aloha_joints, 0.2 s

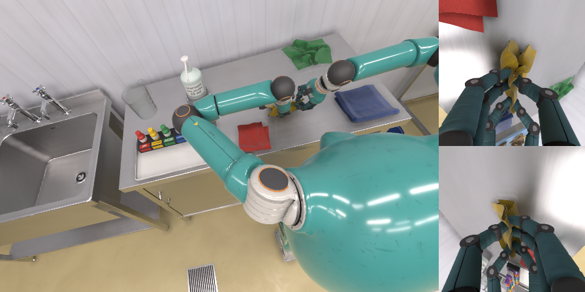R joints 84 47 -68 124 62 -79 -87, 422 -16 973, 39 25 -88, -91 1 -41, 0, tips 0 -13 144, 12 1 144, -12 2 145. L joints 83 52 -67 127 -117 81 91, 423 57 974, 41 -19 -89, 91 0 42, 0, tips 0 9 146, 12 -7 145, -12 -5 147. Torso joints 483. Base. Camera -114 290 1665, 53 6 -85, -18 -97 -18
[1.441, 0.909, -1.178, 2.221, -2.045, 1.414, 1.589, 0.00, 0.000, 0.009, 0.146, 0.012, -0.007, 0.145, -0.012, -0.005, 0.147, 1.462, 0.815, -1.189, 2.165, 1.084, -1.381, -1.513, 0.00, 0.000, -0.013, 0.144, 0.012, 0.001, 0.144, -0.012, 0.002, 0.145, 0.483, 0.000, 0.000, 0.000]

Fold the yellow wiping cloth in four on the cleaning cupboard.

[1.416, 0.908, -1.186, 2.266, -2.058, 1.430, 1.636, 0.00, 0.000, -0.018, 0.129, 0.012, 0.009, 0.136, -0.012, 0.018, 0.135, 1.446, 0.805, -1.204, 2.206, 1.073, -1.403, -1.464, 0.00, 0.000, 0.010, 0.132, 0.012, -0.014, 0.136, -0.012, -0.016, 0.135, 0.483, 0.000, 0.000, 0.000]
